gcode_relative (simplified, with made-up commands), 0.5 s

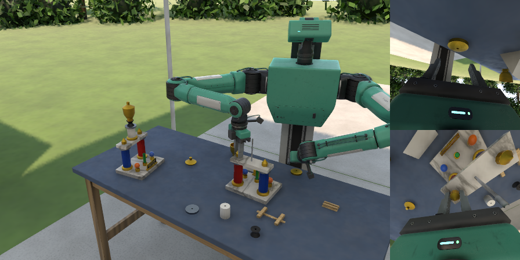R 484 -226 177, 0 0 -100, 76 65 0, 23. L 288 20 62, -72 -19 -67, 25 -97 0, 72. Base. Camera 1739 16 869, -86 -30 -42, -32 95 -3

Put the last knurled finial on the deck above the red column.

T1 G91 G1 X1.1 Y-0.7 Z1.2 A0.0 B0.0 C0.0 S0.0
